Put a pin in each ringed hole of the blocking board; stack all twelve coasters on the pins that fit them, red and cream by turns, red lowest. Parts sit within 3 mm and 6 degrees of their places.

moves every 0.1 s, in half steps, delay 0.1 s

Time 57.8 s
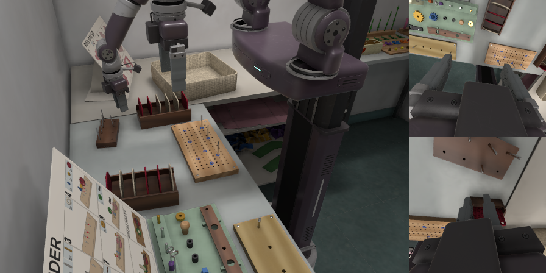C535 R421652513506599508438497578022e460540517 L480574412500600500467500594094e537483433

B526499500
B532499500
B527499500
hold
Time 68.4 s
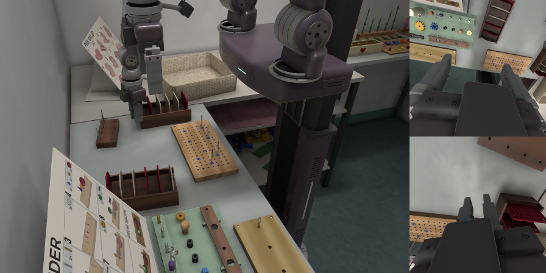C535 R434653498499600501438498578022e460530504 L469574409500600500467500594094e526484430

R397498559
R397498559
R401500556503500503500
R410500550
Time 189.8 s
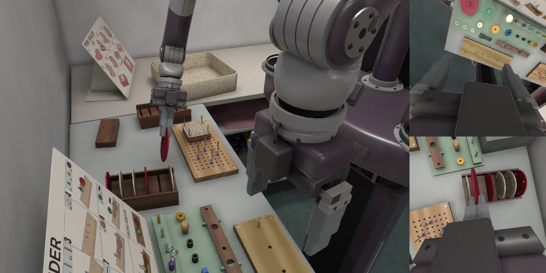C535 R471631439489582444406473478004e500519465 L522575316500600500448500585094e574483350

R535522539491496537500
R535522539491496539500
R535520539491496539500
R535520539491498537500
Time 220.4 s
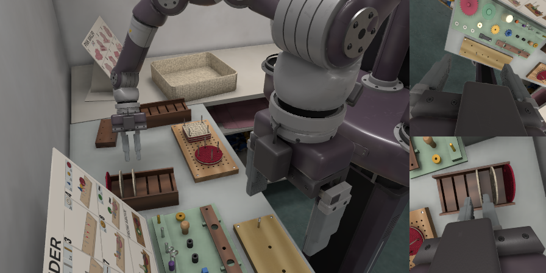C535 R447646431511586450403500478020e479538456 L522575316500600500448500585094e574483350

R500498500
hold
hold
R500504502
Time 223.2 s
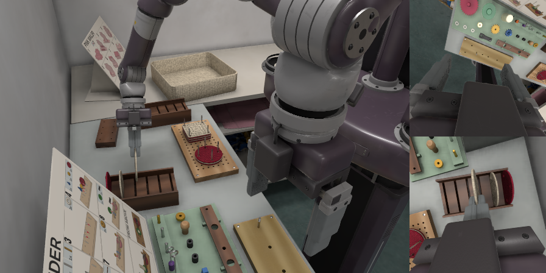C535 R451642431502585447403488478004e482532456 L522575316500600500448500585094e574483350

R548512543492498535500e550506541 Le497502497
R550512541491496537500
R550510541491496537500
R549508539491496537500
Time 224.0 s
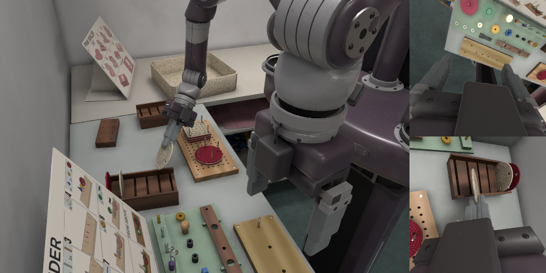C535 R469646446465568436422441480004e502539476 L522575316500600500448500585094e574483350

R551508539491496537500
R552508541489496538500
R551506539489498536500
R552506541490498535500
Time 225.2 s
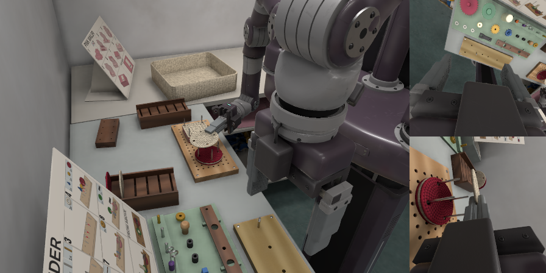C535 R501650469435510424489401496004e541576505 L522575316500600500448500585094e574483350

R513516509
hold
hold
R500502502
hold
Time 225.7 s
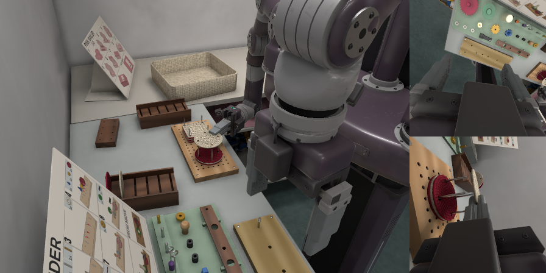C535 R505652472435503424497400498004e544583505 L522575316500600500448500585094e574483350

hold
R500502502
R500506502502500500500
R502510500503500497500
R502514500503500497500
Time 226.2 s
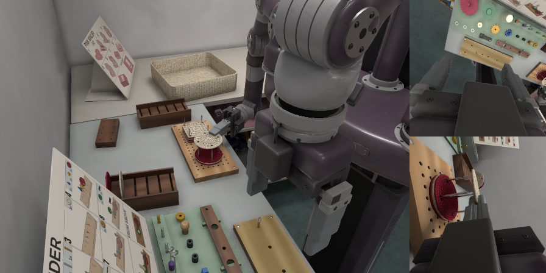C535 R505653472435504424497400497004e544584504 L522575316500600500448500585094e574483350

R502520501
R500528502503500497500
R500534502507500494500
R500536502510500491500
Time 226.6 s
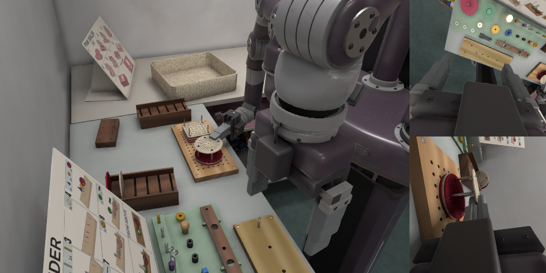C535 R505658471436507424495400495004e544586504 L522575316500600500448500585094e574483350

R500528502509500494500
R500516502507500494500
R500506502
hold
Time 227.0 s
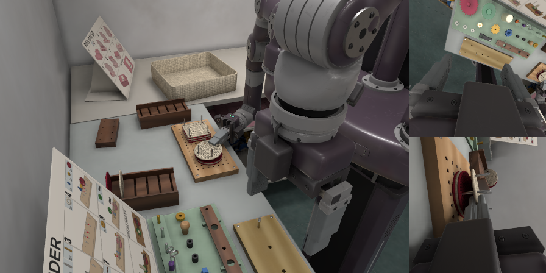C535 R505663471436514424490401489004e544588503 L522575316500600500448500585094e574483350

hold
R503500503500500500511
hold
R500500502
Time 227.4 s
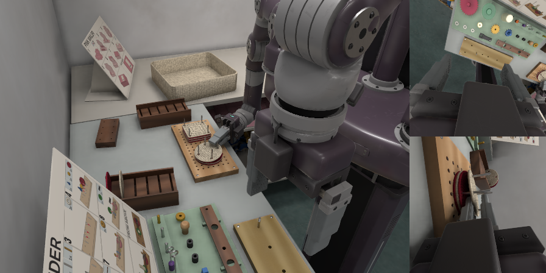C535 R505663471436515424490401489015e544587503 L522575316500600500448500585094e574483350

hold
R503500503
R510500506
R525498510
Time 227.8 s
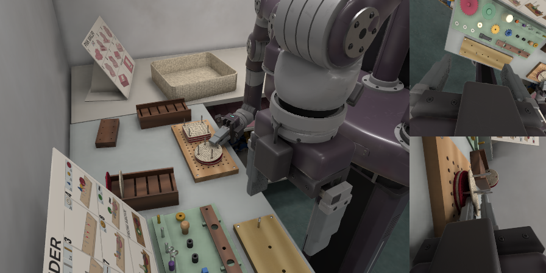C535 R505663472436515424490401489015e544587503 L522575316500600500448500585094e574483350

R541498514
R546494517
R541488514
R523470511
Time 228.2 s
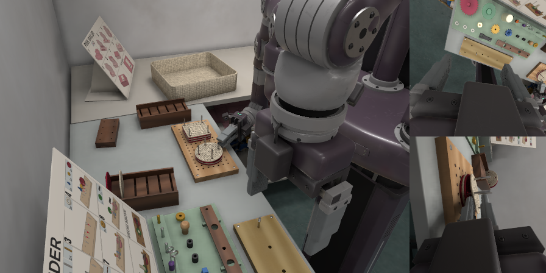C535 R513662474436515425490401489015e550587504 L522575316500600500448500585094e574483350

R504444501499500496500
R479434489501500489505
R452440475505502478500e454402491 Le498502499
R431460464507502469500
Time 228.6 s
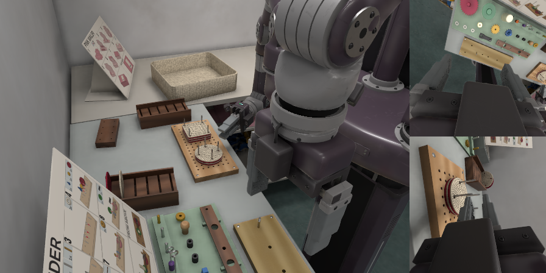C535 R512652473437519425485402488020e550575506 L522575316500600500448500585094e574483350

R421480456508504465500
R418496453507504463500
R418500453507504463500
R416500455509506461500
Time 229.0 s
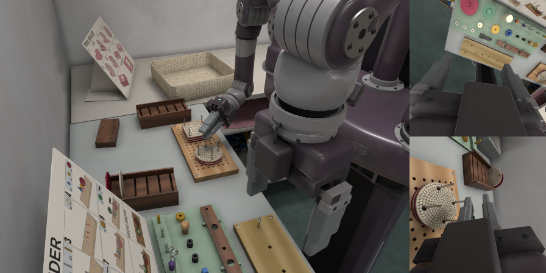C535 R495648464443539428460410483020e534559501 L522575316500600500448500585094e574483350

R418498455509506463500
R418498455509506463500
R418498455509506463500
R416498455509506461500
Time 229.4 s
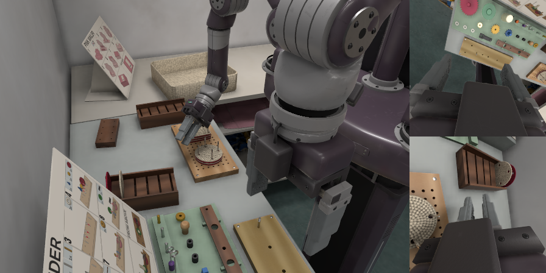C535 R478648454454558433437426479020e515547488 L522575316500600500448500585094e574483350

R416496453509504461500
R418496455509504463500
R416494455509506463500
R418494455509506463500
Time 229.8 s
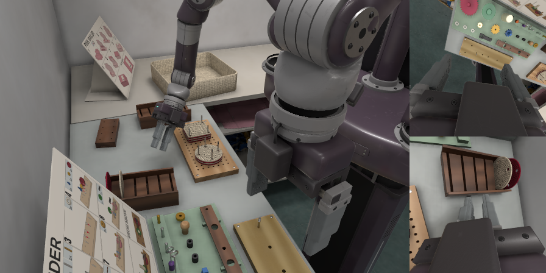C535 R461648445471573439418448476020e499540474 L522575316500600500448500585094e574483350

R418494453509504463500
R420494452509504463500
R418494455509506461500
R421492456507506463500
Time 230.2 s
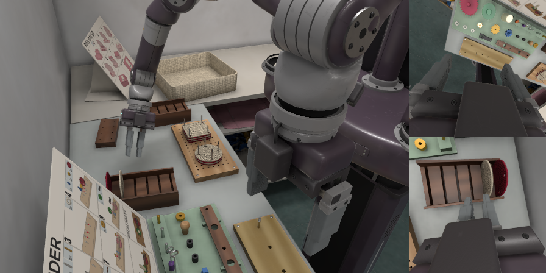C535 R444647435491583445406474476020e485538462 L522575316500600500448500585094e574483350

R425492457506506466500
R442494465505504472500
R464496480504504483500
R483496492502502491500
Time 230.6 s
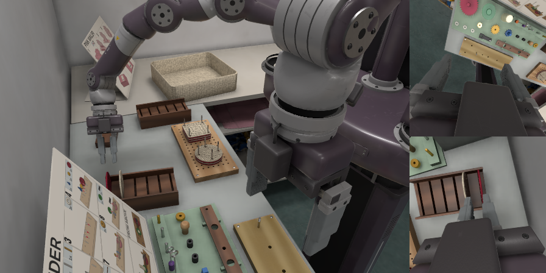C535 R430646427510586449403498478020e475547454 L522575316500600500448500585094e574483350

hold
hold
hold
hold
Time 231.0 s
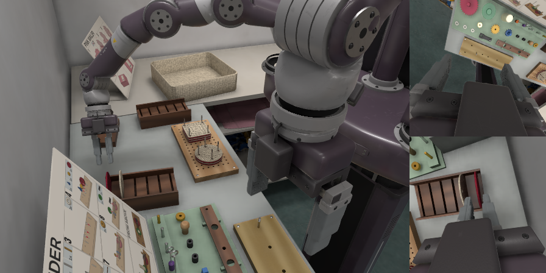C535 R429646427512586450402501478020e474550452 L522575316500600500448500585094e574483350

R502504500
R502510500
R503526495
R504542493
R504550493
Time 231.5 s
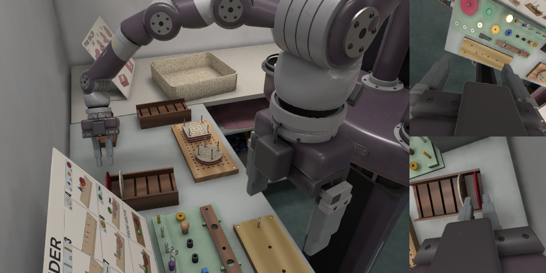C535 R429648426512586450402500478020e474553452 L522575316500600500448500585094e574483350

R504548493
R503534495
R503518497
hold
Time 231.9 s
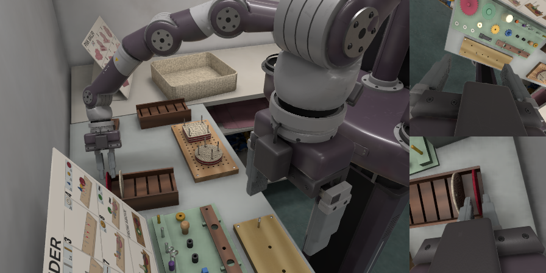C535 R429658424512586450402501478020e474562451 L522575316500600500448500585094e574483350

R502500501
hold
R500500502500500500480
hold
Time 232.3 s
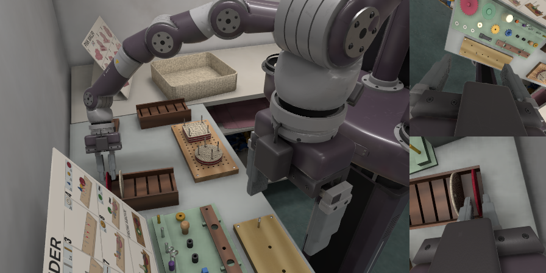C535 R429659424511586450402500478020e474562451 L522575316500600500448500585094e574483350

hold
hold
R502496501
R502490501
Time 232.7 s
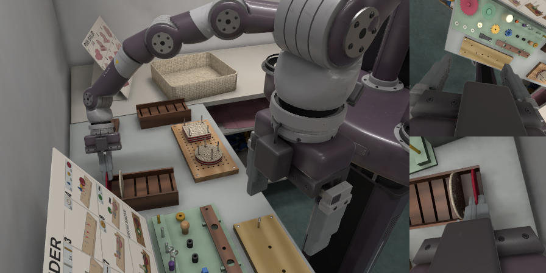C535 R429659424512586450402501478004e474563451 L522575316500600500448500585094e574483350

R502476501
R503448503
R502422501
R502404501
